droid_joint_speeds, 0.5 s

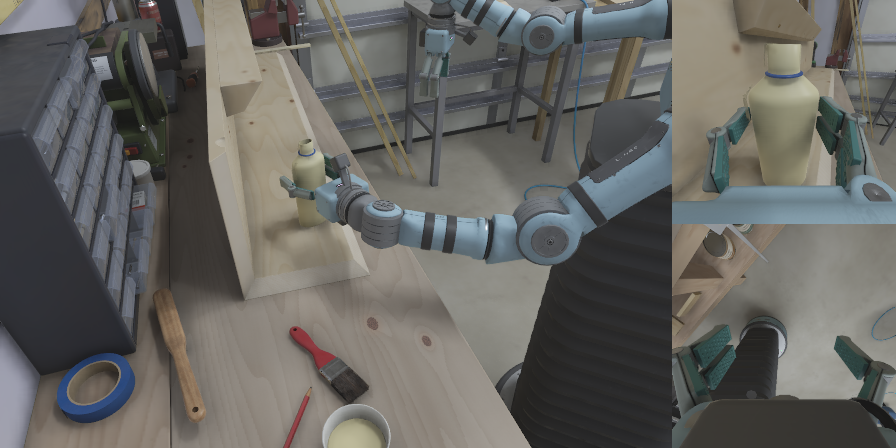R joints 70 0 45 0 -115 0, 553 -212 1126, 0 0 -100, 0 -100 0, 120. L joints 39 23 53 -84 44 -79, 661 274 1132, 86 -50 -9, -50 -87 0, 84. Torso joints 487. Camera 239 951 1635, 38 -69 -62, -90 -44 -6

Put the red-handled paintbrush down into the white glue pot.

[0.00, 0.00, -0.01, 0.00, 0.01, 0.00, 0.00, -0.39, 0.35, 0.74, -0.22, -0.02, 0.81, 0.22, 0.000]
